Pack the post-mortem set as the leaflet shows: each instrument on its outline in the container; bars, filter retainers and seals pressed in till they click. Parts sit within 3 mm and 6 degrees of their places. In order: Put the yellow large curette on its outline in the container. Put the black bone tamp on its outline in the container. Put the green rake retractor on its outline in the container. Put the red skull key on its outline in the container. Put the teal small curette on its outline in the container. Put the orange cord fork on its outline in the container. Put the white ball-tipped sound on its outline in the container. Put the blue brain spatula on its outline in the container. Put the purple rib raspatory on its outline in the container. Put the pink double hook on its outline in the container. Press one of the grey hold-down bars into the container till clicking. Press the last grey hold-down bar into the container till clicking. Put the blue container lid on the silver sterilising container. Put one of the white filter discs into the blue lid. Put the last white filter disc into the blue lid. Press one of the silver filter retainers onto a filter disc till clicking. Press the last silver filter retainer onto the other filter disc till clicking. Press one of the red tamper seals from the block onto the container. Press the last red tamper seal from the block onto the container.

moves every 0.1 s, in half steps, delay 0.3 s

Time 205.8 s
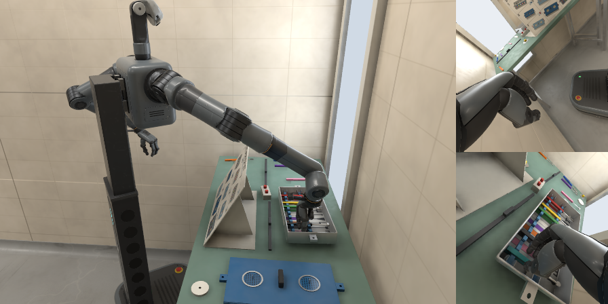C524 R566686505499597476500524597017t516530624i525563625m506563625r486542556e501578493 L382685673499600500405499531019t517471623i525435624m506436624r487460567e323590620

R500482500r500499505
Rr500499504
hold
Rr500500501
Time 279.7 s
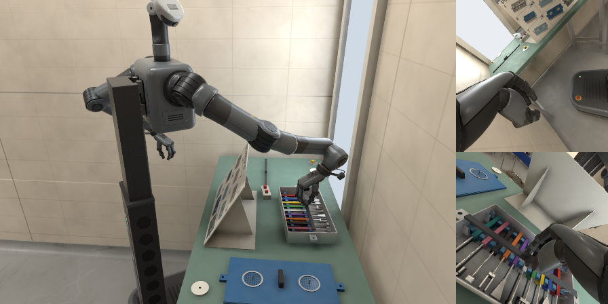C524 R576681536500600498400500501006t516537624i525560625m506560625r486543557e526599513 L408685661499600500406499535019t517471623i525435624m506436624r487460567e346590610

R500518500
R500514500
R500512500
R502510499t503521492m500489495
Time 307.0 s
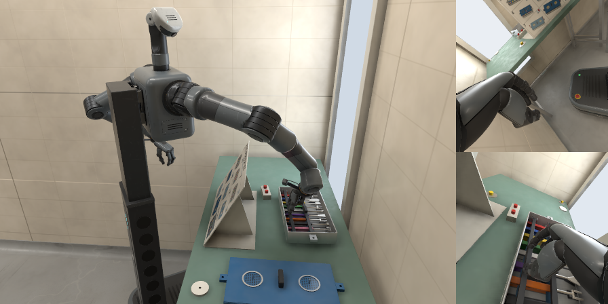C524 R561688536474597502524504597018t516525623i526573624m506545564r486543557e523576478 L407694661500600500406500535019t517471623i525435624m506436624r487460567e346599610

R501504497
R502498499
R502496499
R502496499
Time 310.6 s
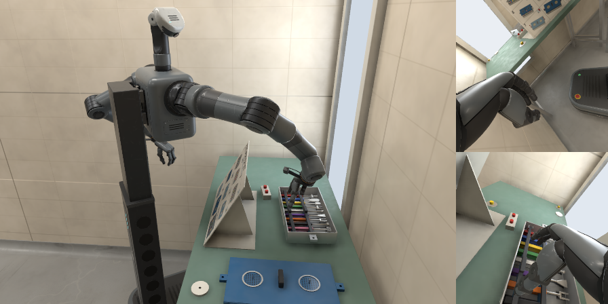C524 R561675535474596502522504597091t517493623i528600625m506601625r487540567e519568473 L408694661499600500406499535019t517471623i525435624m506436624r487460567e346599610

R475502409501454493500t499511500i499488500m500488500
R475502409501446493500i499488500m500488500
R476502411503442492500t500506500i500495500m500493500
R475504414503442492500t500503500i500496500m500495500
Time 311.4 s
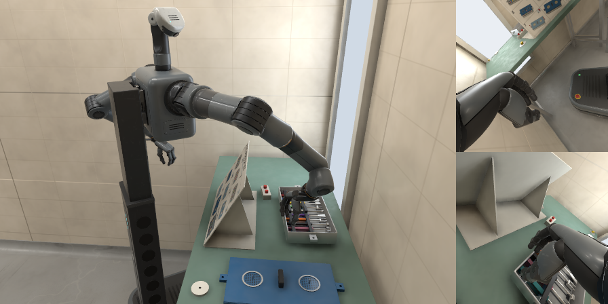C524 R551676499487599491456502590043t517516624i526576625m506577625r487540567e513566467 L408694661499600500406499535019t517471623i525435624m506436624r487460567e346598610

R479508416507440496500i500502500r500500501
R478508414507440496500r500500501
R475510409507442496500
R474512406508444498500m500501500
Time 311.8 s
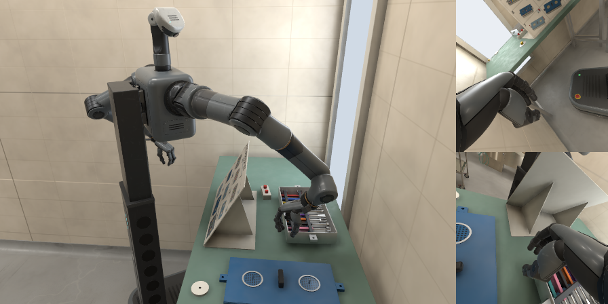C524 R546677481496600493421501562036t517520623i526573624m506574624r487540566e511566466 L407694661499600500406499535019t517471623i525435624m506436624r487460567e346599610

R475514409506450499500
R478516414506456499500
R482518430504470500500
R487518444500486500500
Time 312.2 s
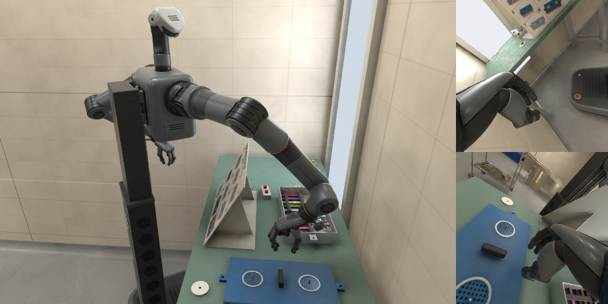C524 R541680458500600498402500521041t517518624i526575625m506575625r487540567e509567464 L407694661499600500406499535019t517471623i525435624m506436624r487460567e346599610

R491516466
R495514482
R498508492
R498504496500500500500
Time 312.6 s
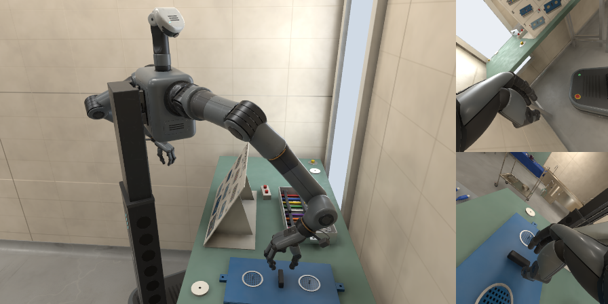C524 R538684448500600500401500511041t517518624i526575625m506575625r487540567e508569464 L408694661499600500406499535019t517471623i525435624m506436624r487460567e346599610

hold
hold
hold
hold
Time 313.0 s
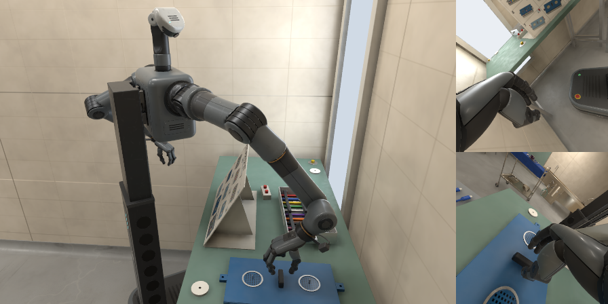C524 R538685447500600499401500511041t517518624i526575625m506575625r487540567e509570464 L408694661499600500406499535019t517471623i525435624m506436624r487460567e346599610

R501500502
hold
R501498502
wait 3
R498518501t500505500i500496500m500495500
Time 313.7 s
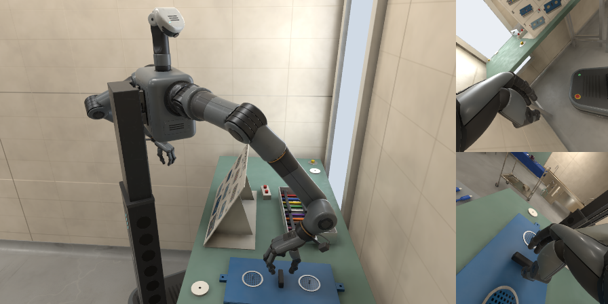C524 R538685447500600499401500511041t517518624i526575625m506575625r487540567e509570464 L408694661499600500406499535019t517471623i525435624m506436624r487460567e346599610

R496532500500502500500
R496534502t500505500i500495500m500495500
R500526500t500505500i500496500m500495500
R500516500t500504500i500496500m500495500
R500508500t500504500i500496500m500495500
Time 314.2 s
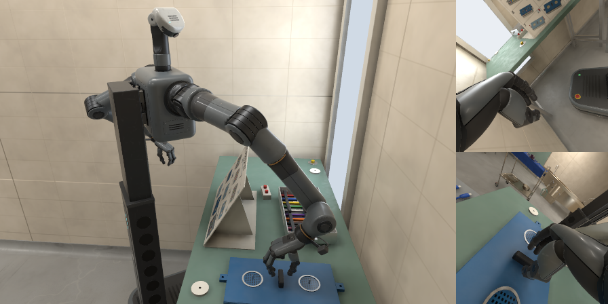C524 R537690448500600500401500512032t517523624i526571624m506571625r487540567e510574465 L408694661499600500406499535019t517471623i525435624m506436624r487460567e346599610

Rt500504500i500496500m500495500
R500502500t500504500i500496500m500495500
Rt500505500i500496500m500495500
R500500500t500505500i500495500m500495500
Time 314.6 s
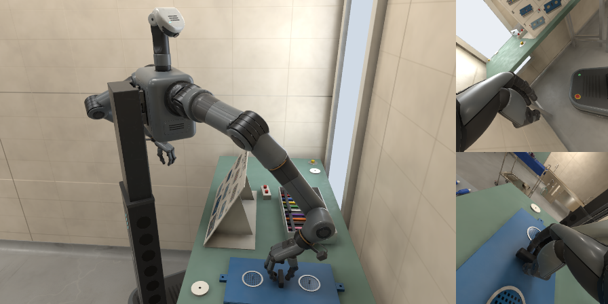C524 R537692447500600500401500512023t517527624i525567625m506565625r487540567e510576466 L408694661499600500406499535019t517471623i525435624m506436624r487460567e346599610

Rt500505500i500495500m500500499
Rt500500499i500495500
Rt501508498i500497499m500494498
R500498500t503525490i499489495m500485494r500500498
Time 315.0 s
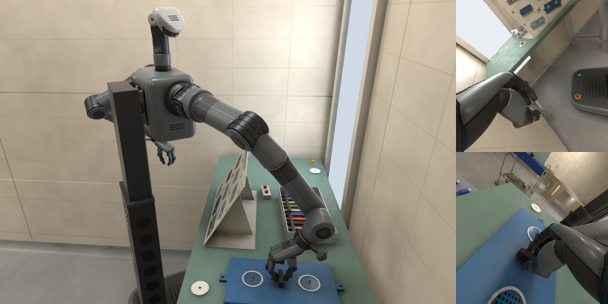C524 R537692447500600499401500512014t517531624i525562625m506561625r487540567e510577466 L407694661499600500406499535019t517471623i525435624m506436624r487460567e346599610

R500494500t505539480i498481491m500479490r500500497
R500488500t506543476i498479490m500478488r500500497
R500476500r500500497
R500466500t507541477r500500497
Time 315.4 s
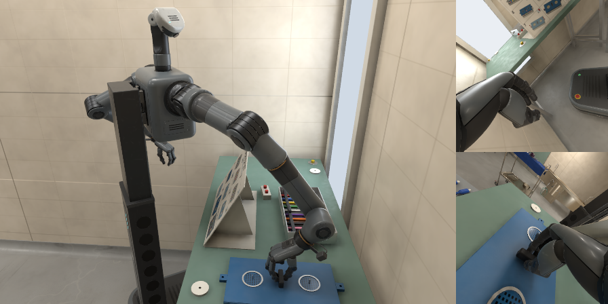C524 R537692447500600500401500512010t517533623i525560624m506560624r487540566e510576466 L408694661499600500406499535019t517471623i525435624m506436624r487460567e346599610

R499462503r500500497
R498468501t507540478r500500497
R500482500t507539479i498480491m500479489r500500497
R500492500
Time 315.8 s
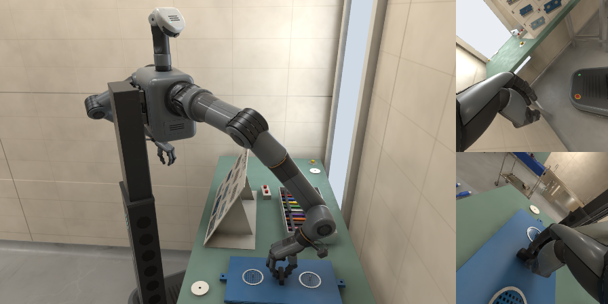C524 R537688447500600499401500512009t516534623i525560624m506560625r487540562e509572464 L408694661499600501406499535019t517471623i525435624m506436624r487460567e346599610

Rt507537480i498481492r500501498
Rt506537481m500480489
Rr500501499
R498494501t506536482m500480490r500501499
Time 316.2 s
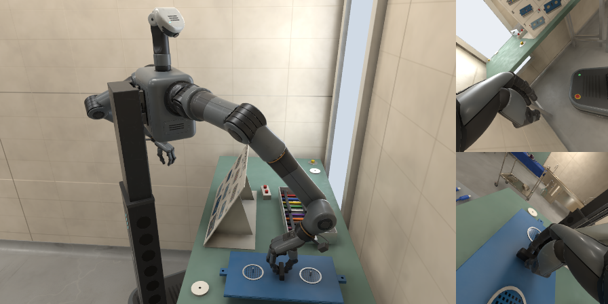C524 R538685447500600500401500512009t516534623i525560624m506560625r487541558e508570464 L408694661499600501406499535019t517471623i525435624m506436624r487460567e346599610

R501492502i498481492r500501499
R511478508
R525464518500504500500t506535482i499482492m500481490
R548458536500516500500
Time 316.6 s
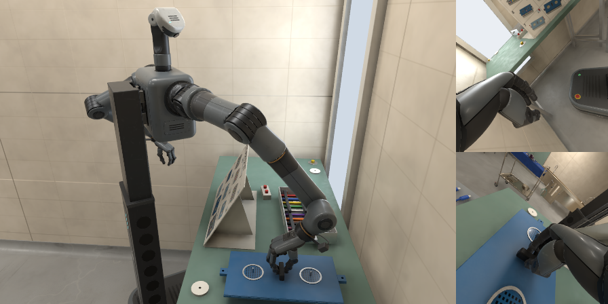C524 R537685447500600500401500512009t516534623i525560624m506560625r487542557e508570464 L408694661499600500406499535019t517471623i525435624m506436624r487460567e346599610

R565460552500526500500t505534483e525504518
R572468562500534500500e531510525
R569474563500538500500
R563480564500542500500
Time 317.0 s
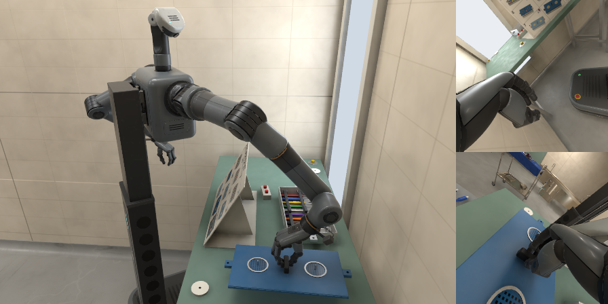C524 R545678453500600500402500520009t517534623i525560624m506560625r486542557e511569465 L408694661499600501406499535019t517471623i525435624m506436624r487460567e346599610

R556482565502542499500
R549484565502542499500
R545486565500542500500
R539488567500542500500
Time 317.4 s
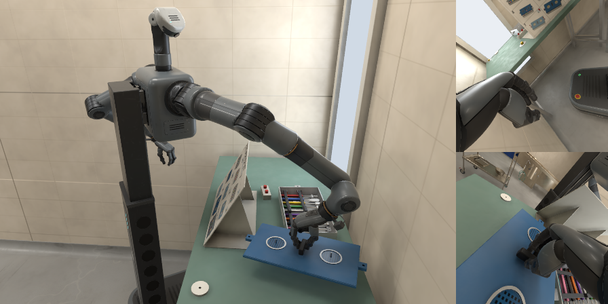C524 R561673468499600500414499550009t516534623i525560624m506560625r486542557e516573471 L408694661499600500406499535019t517471623i525435624m506436624r487460567e346599610

R536490569502542499500
R532490571502542499500e508490507
R525492570502540499500
R522494572502540499500
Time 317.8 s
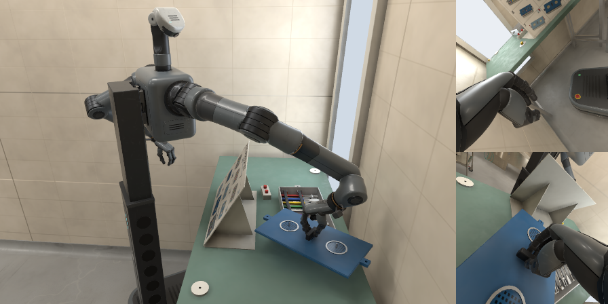C524 R570671483499600501434499575009t516534623i525560624m506560625r486542557e519574473 L408694661499600500406499535019t517471623i525435624m506436624r487460567e346599610

R519494576500542500500
R515494580500542500500
R509496583502542499500
R505498588502540499500
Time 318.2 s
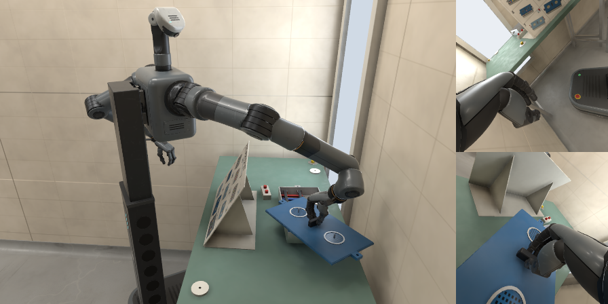C524 R575671497500600502457498590009t516534623i525560624m506560625r486542557e519572474 L408694661499600500406499535019t517471623i525435624m506436624r487460567e346599610

R502500591502538499500e504484503
R498502591502534499500
R493502587502528499500
R490504573501516497500
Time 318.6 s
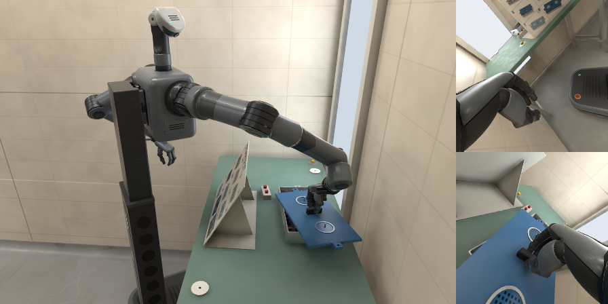C524 R578672518500600502490498599009t516534623i525560624m506560625r486542557e519569473 L408694661499600500406499535019t517471623i525435624m506436624r487460567e346598610

R490506555501506497500
R493506535
R494504519500500500500
R497502508
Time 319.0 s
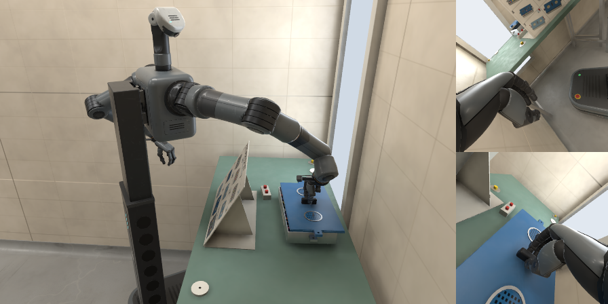C524 R577673532501600503504497600009t516534623i525560624m506560625r486542557e520569475 L408694661499600500406499535019t517471623i525435624m506436624r487460567e346598610

R497500504
hold
hold
hold
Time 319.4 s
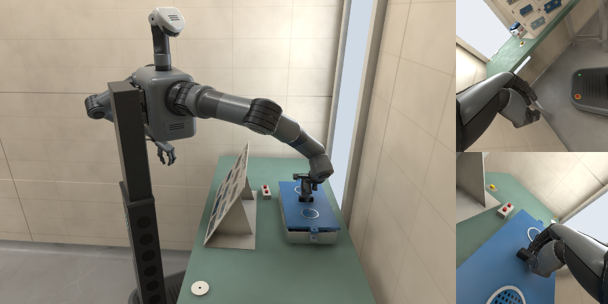C524 R576675536501600503504497600009t516534623i525560624m506560625r486542557e521569476 L408694661499600500406499535019t517471623i525435624m506436624r487460567e346598610

hold
hold
R498494501
hold
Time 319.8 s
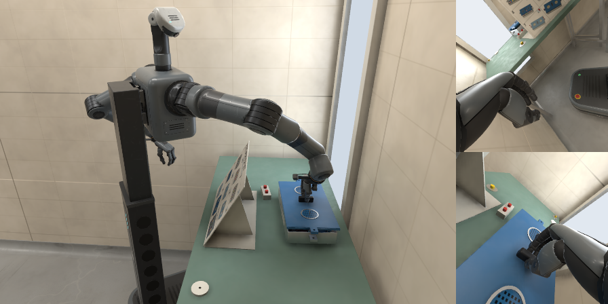C524 R576675536501600503504497600009t516534623i525560624m506560625r486542557e521569476 L408694661499600500406499535019t517471623i525435624m506436624r487460567e346598610

hold
hold
R497502499
R495506498501498497500
R496506500
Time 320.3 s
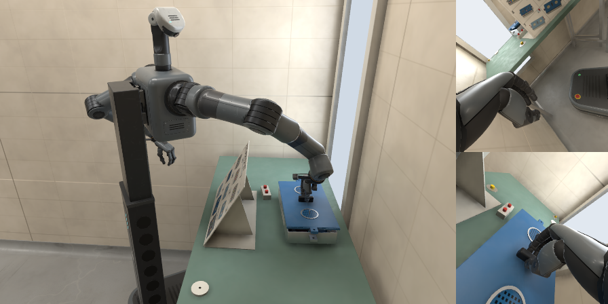C524 R576675536501600503504497600009t516534623i525560624m506560625r486542557e521569476 L408694661499600500406499535019t517471623i525435624m506436624r487460567e346598610

R498502501
R498502501
hold
hold
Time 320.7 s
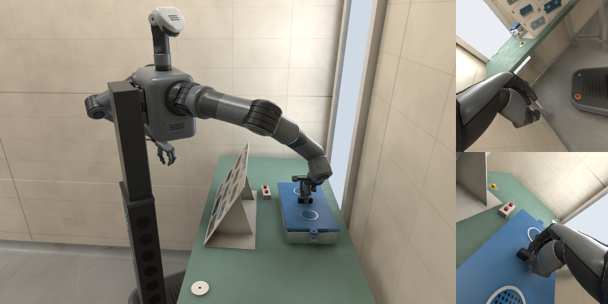C524 R575677536502600503503497600009t516534623i525560624m506560625r486542557e521570476 L408694661499600500406499535019t517471623i525435624m506436624r487460567e346598610

hold
R499498498
R499502498
R500502500
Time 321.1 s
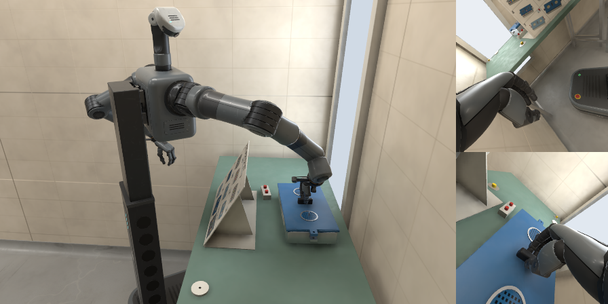C524 R575677536502600503503497600009t516534623i525560624m506560625r486542557e521571476 L408694661499600500406499535019t517471623i525435624m506436624r487460567e346598610

R500500500
R498500501
R498502501e505500506
R500504500
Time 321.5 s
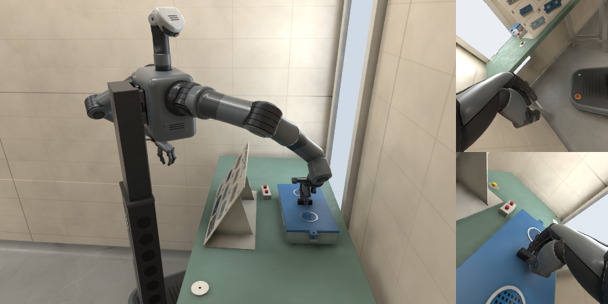C524 R575678536502600503503497600009t516534623i525560624m506560625r486542557e521572476 L408694661499600500406499535019t517471623i525435624m506436624r487460567e346598610

R500502500
R498500501
hold
hold
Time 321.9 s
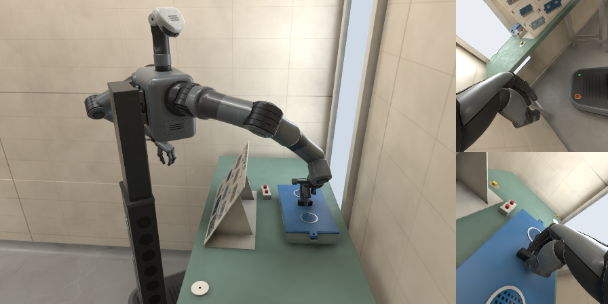C524 R575680536502600503503497600009t516534623i525560624m506560625r486542557e522572477 L408694661499600500406499535019t517471623i525435624m506436624r487460567e346599610

R498506501
R498516501
R498524501
R499526498t506535483i498481492m500481490
R499530498t506538480m500480490
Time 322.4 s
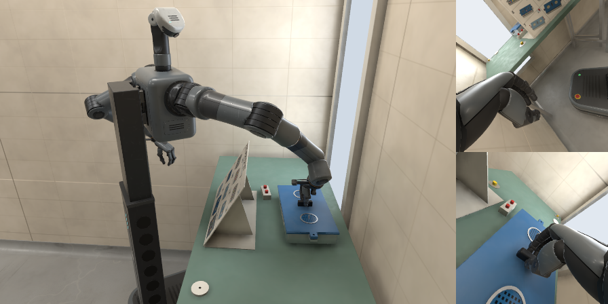C524 R575681536502600503503497600009t516534623i525560624m506560625r486542557e522573477 L407694661499600500406499535019t517471623i525435624m506436624r487460567e346599610

R498532496t506540479m500480489
R498532496
R498530496t507540478i498480492m500479489
R498520496
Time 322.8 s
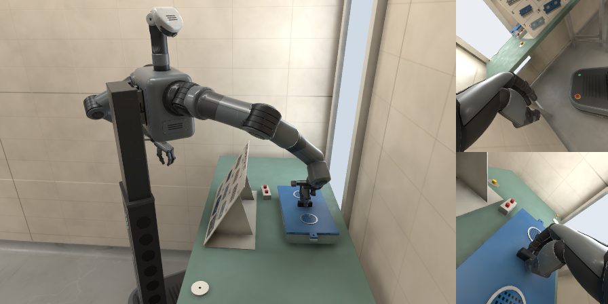C524 R575681536503600504503496600009t516534623i525560624m506560624r486542557e523574478 L407694661500600500406500535019t517471623i525435624m506436624r487460567e346599610

R498512496
R498504496
R496498497
Rt506539479i498480491m500480489
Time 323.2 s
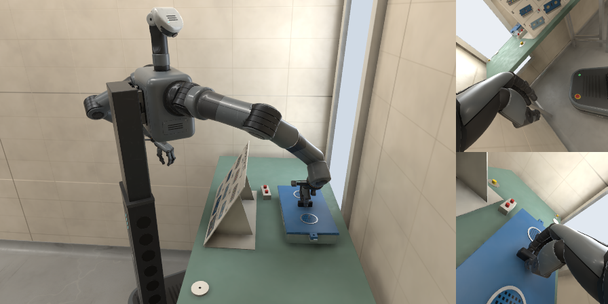C524 R575681536503600503503497600009t516534623i525560624m506560624r486542557e522574478 L407694661500600500406500535019t517471623i525435624m506436624r487460567e346599610

Rt506538480i498481491
Rt506537481i498481492m500480490
hold
R497502499t504529488i499486495m500485493
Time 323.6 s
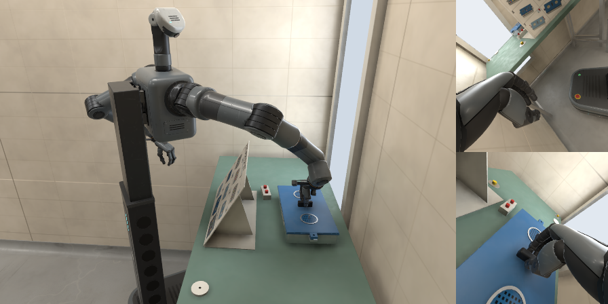C524 R575681536502600503503497600009t516534623i525560624m506560625r486542557e522573477 L408694661499600500406499535019t517471623i525435624m506436624r487460567e346599610

Rt501510497i500495499m500495498
R496500497t500499500i500501500m500501500
Rt500499500i500501500
Rt500499500i500501500m500501500
R499498498t500498500i500502500m500502500
R499490498t500494499i501505499m500505499r500499502
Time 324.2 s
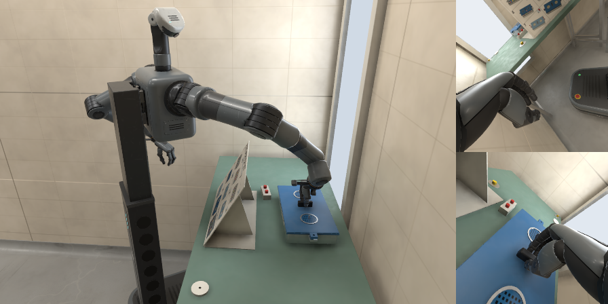C524 R575681536502600503503497600013t516532623i525562625m506562625r486542557e522573477 L408694661499600500406499535019t517471623i525435624m506436624r487460567e346599610

R499476498t501489500i501512499m500511499r500499505
R500464500t501491500i501510500m500509499r500498506e496472493
R501460502i500505501m500505500r500499506
R501462502r500499505
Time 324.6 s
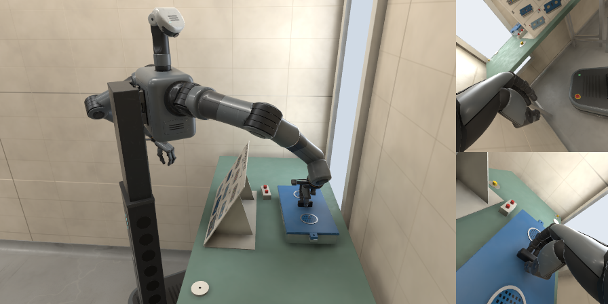C524 R575678536502600503503497600025t516526623i525568624m506568624r487541559e521572476 L408694661499600500406499535019t517471623i525435624m506436624r487460567e346599610

R500474500i500498500
R500484500r500500502
R500492500
hold
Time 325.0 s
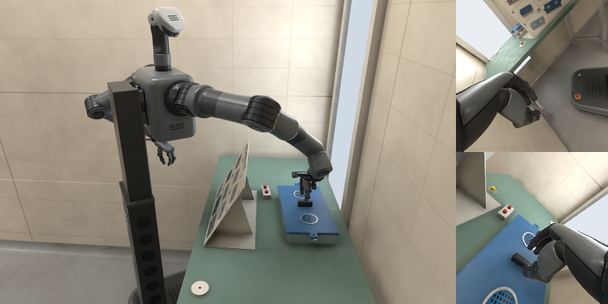C524 R575670536502600503503497600035t517521623i526573625m506573624r487540566e520566475 L408694661499600500406499535019t517471623i525435624m506436624r487460567e346599610

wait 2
R500500500
L500498500
L500482500e504504482
L500464500e512512462
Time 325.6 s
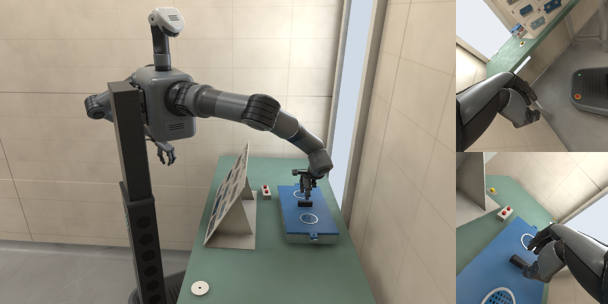C524 R575670536502600503503497600035t517521623i526572625m506573624r487540566e520566474 L408694661499600500406499535019t517471623i525435624m506436624r487460567e346599610

L500450500e517516451
L500442500e520516451
L500448500e516512462
L500462500e512508476
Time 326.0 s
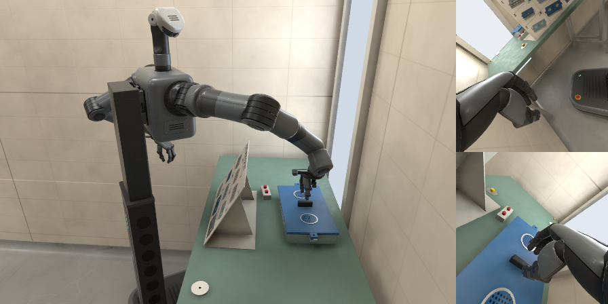C524 R575670536502600503503497600035t517521623i526572625m506573624r487540566e520566474 L408687661500600500406499535019t517471623i525435624m506436624r487460567e348600603

L500480500e505502488
Le503502496
hold
hold
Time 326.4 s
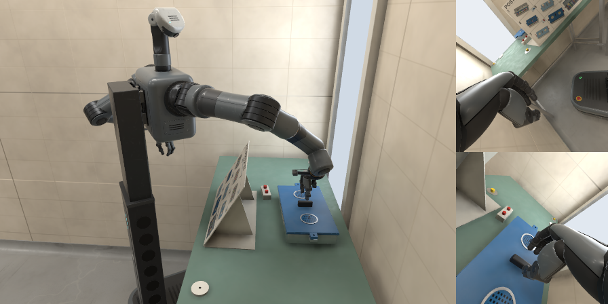C524 R575670536502600503503497600035t517521623i526572625m506573624r487540566e520566474 L407678661499600500406499535019t517471623i525435624m506436624r487460567e351602597

hold
B500500495
B500500485
B500500472
R500500496 B500500460
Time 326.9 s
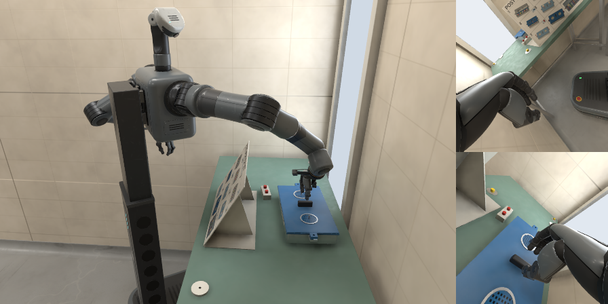C524 R575670535502600503504497600035t517521623i526572625m506573624r487540566e520566474 L408679661499600500406499535019t517471623i525435624m506436624r487460567e351602597

L502500499 B500500451
B500500443
B500500437
B500500431
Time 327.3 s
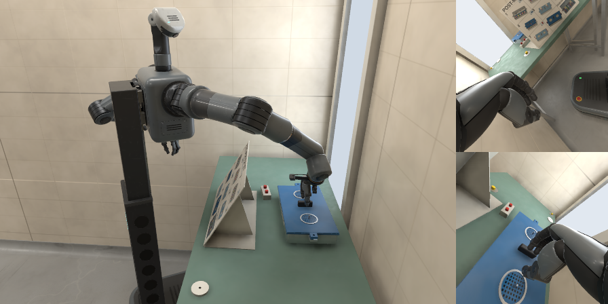C524 R571670519502600503514497599035t517521623i526572625m506573624r487540566e509566464 L418679662500600500411499545019t517471623i525435624m506436624r487460567e355602605

R497500500 B500500426
R499500499 B500500422
L501498499 B500500420
B500500420
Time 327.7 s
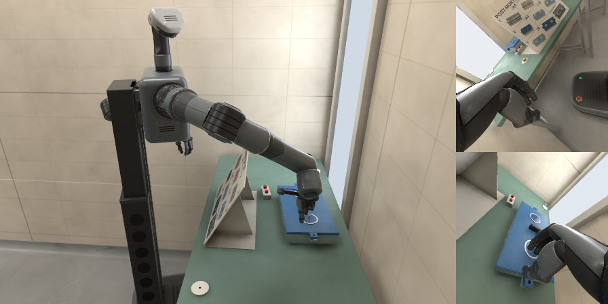C524 R559670490503600502534497594035t517521623i526572625m506573624r487540566e487566449 L439679661500600500422499562019t517471623i525435624m506436624r487460567e365603618

L500500500 B500500422
B500500425
B500500429
B500500436
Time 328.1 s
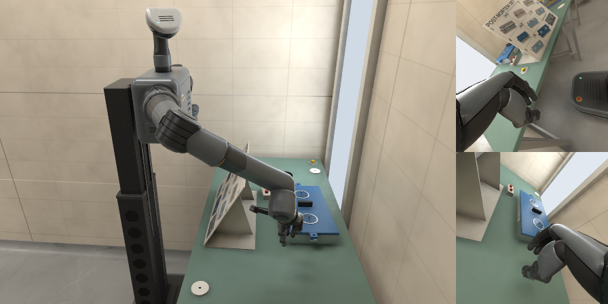C524 R538670460503600502555497583035t517521623i526572625m506573624r487540566e458566436 L461679654500600501438499579019t517471623i525435624m506436624r487460567e379603630

B500500444
B500500453
R501500503 L499500502 B500500462
B500500473
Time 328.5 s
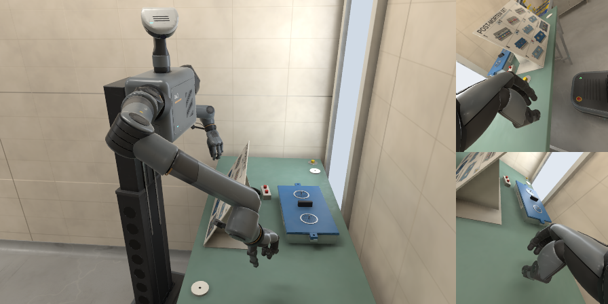C524 R515670439504600501570497571035t517521623i526572625m506573624r487540566e433566432 L478679645500600501455499589019t517471623i525435624m506436624r487460567e393603637

B500500484
R503500503 L499500502 B500500494
hold
hold
